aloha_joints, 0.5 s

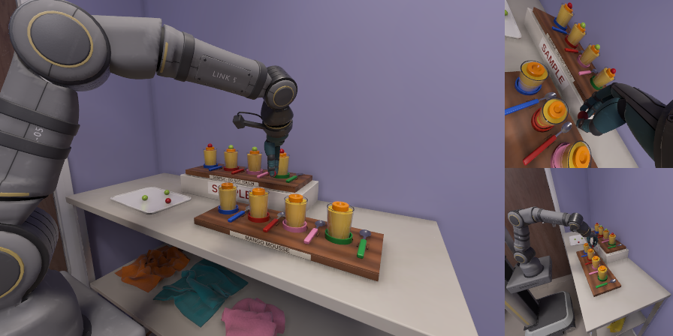R joints 26 15 -3 86 35 58 -63, 516 -147 151, 0 1 -100, 93 36 1, 12, tips 13 26 104, 20 50 105, 5 49 105. Torso joints 440. Base. Camera -1 -400 283, 84 50 -21, 52 -86 0
[0.458, 0.265, -0.056, 1.500, 0.606, 1.016, -1.103, 0.14, 0.013, 0.026, 0.104, 0.020, 0.050, 0.105, 0.005, 0.049, 0.105, 0.440, 0.000, 0.000, 0.000]

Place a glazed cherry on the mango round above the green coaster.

[0.603, 0.452, -0.168, 1.230, 0.611, 1.056, -0.988, 0.00, 0.013, 0.031, 0.103, 0.019, 0.047, 0.104, 0.005, 0.047, 0.104, 0.440, 0.000, 0.000, 0.000]
